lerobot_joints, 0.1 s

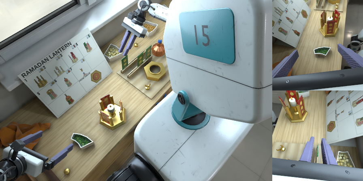R joints 74 40 -66 62 -69 85 -72, 574 -189 194, -3 63 -78, 100 2 -2, 23. L joints -1 57 29 115 -80 98 -44, 384 330 243, 28 -61 -74, -91 -41 0, 128. Torso joints 386. Base. Camera 18 248 978, 37 -35 -86, -69 -72 0
{"right_j1.pos": 74.3, "right_j2.pos": 40.2, "right_j3.pos": -66.3, "right_j4.pos": 61.8, "right_j5.pos": -69.4, "right_j6.pos": 84.9, "right_j7.pos": -72.3, "right_grip.pos": 18, "left_j1.pos": -1.3, "left_j2.pos": 56.5, "left_j3.pos": 28.9, "left_j4.pos": 115.4, "left_j5.pos": -79.6, "left_j6.pos": 97.9, "left_j7.pos": -43.7, "left_grip.pos": 100, "t1.pos": 386.0, "forward.pos": 0.0, "left.pos": 0.0, "turn_left.pos": 0.0}

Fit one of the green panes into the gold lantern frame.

{"right_j1.pos": 73.0, "right_j2.pos": 38.1, "right_j3.pos": -66.2, "right_j4.pos": 55.3, "right_j5.pos": -69.2, "right_j6.pos": 86.0, "right_j7.pos": -80.6, "right_grip.pos": 18, "left_j1.pos": -1.3, "left_j2.pos": 56.5, "left_j3.pos": 28.9, "left_j4.pos": 115.4, "left_j5.pos": -79.5, "left_j6.pos": 97.9, "left_j7.pos": -43.7, "left_grip.pos": 100, "t1.pos": 386.0, "forward.pos": -0.3, "left.pos": 0.1, "turn_left.pos": 0.0}
